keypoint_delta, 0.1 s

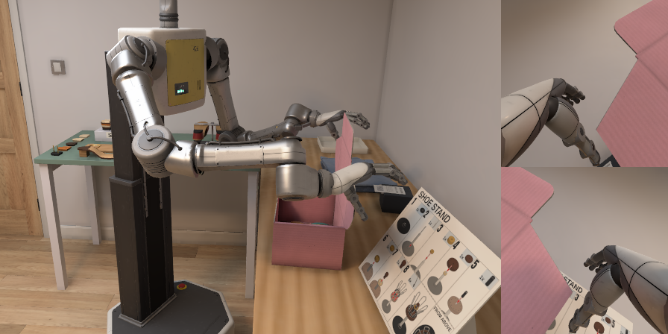R 323 397 952, 75 65 13, 64 -76 13, 104, tips 9 -11 133, 25 112 135, 7 113 136, -11 113 131. L 385 395 1508, 70 65 -30, -59 76 27, 104, tips 9 10 133, 25 -112 135, 7 -113 135, -11 -114 131. Base. Camera 693, 1 33 95, 100 -2 0

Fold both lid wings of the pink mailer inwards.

R497500506504496500498503498t500499499i500500501r500501500 L497501497499500496499500497t500500500i500501500m500500500r500501500 B500500500
